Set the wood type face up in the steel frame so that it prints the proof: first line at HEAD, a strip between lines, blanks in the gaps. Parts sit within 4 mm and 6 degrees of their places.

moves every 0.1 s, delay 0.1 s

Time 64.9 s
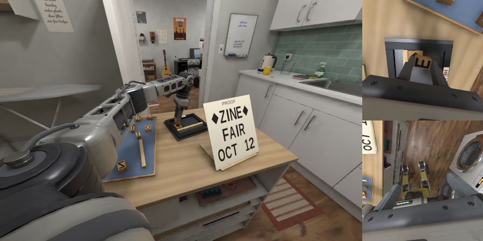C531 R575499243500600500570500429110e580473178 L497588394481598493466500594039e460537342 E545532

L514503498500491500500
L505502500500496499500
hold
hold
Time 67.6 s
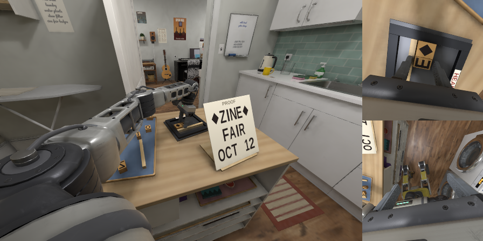C531 R575499243500600500570500429110e580473178 L502596393482598491454500589045e467541342 E545532

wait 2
L500497500
L499493500
L495489500
L488486501500501499500
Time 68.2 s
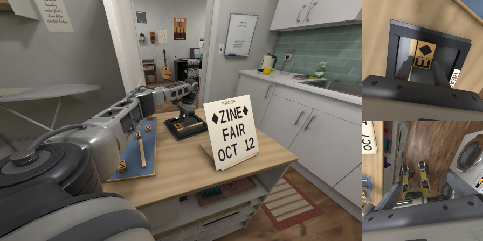C531 R575499243500600500570500429110e580473178 L502595393482598491454500589045e467541342 E545532

L470486503501503498500
L452488504502504497500
L439492505502505495500
L433497505502506495500
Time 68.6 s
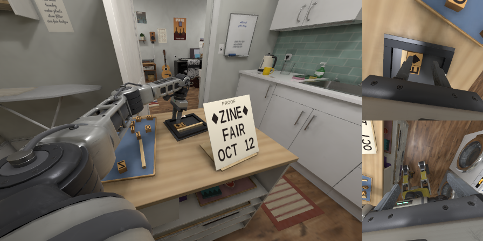C531 R575499243500600500570500429110e580473178 L490589394484599493457499590045e453538342 E545532

L431500505501507495500
L430502505501507495500
L430504506502506495500
L431505506502506495500
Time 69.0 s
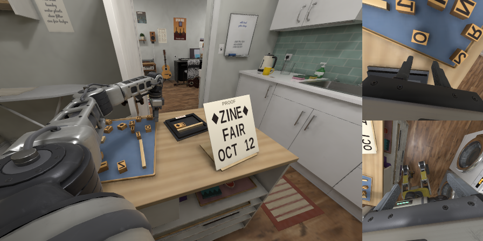C531 R575499243500600500570500429110e580473178 L460589397492600497466500594045e430538335 E545532

L437505505501506495500
L446505504501505496500
L463504503501503498500
L480503502501502499500
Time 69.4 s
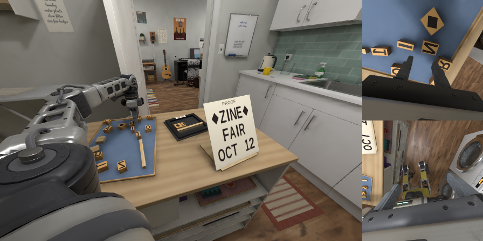C531 R575499243500600500570500429110e580473178 L433591399499600499474501597045e420537329 E545532

L493502501
hold
hold
hold
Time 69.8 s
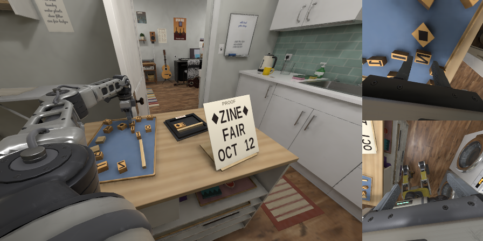C531 R575499243500600500570500429110e580473178 L428592399500600500476500597045e418537328 E545532

L501503500500500500507
L501507500
L500510500
L500512500
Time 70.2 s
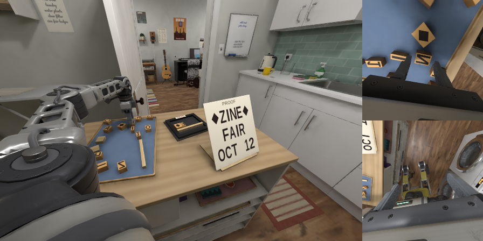C531 R575499243500600500570500429110e580473178 L428594399500600500476500597052e418537328 E545532

L500510500
L500506500
L500503500
hold
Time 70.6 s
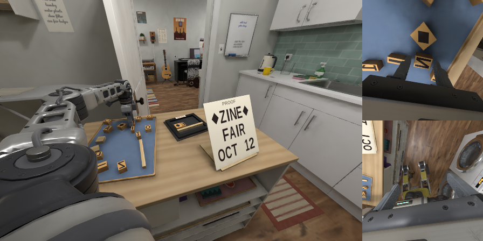C531 R575499243500600500570500429110e580473178 L428598399500600500476500597052e418538328 E545532

hold
hold
L500496500
L500492500
L500489500
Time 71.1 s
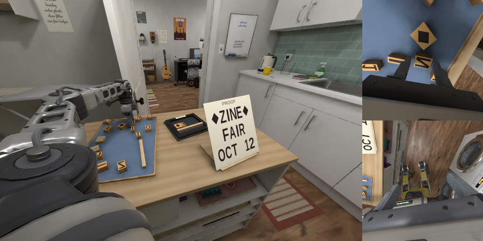C531 R575499243500600500570500429110e580473178 L428597399500600500476500597052e418538328 E545532

L500488500
L500490500
L500492500
hold
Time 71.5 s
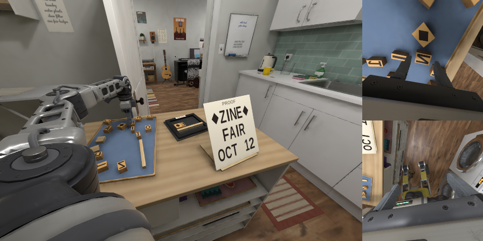C531 R575499243500600500570500429110e580473178 L428592399500600500476500597052e418537328 E545532

L500500500
L500502500
hold
hold
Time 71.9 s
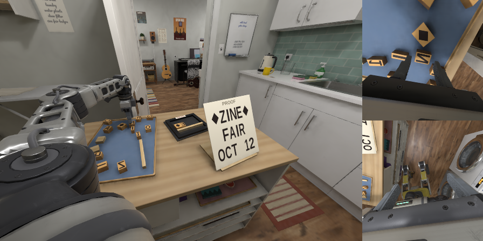C531 R575499243500600500570500429110e580473178 L428592399500600500476500597052e418537328 E545532

hold
L500503500
L500507500
L500511500
L500512500
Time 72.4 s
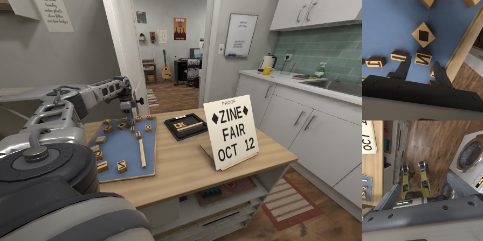C531 R575499243500600500570500429110e580473178 L428594399500600500476500597052e418537328 E545532

L500510500
L500506500
L500503500
hold
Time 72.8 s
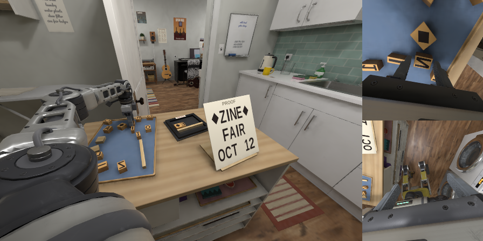C531 R575499243500600500570500429110e580473178 L428598399500600500476500597052e418538328 E545532

hold
L500500500500500500481
hold
hold
hold
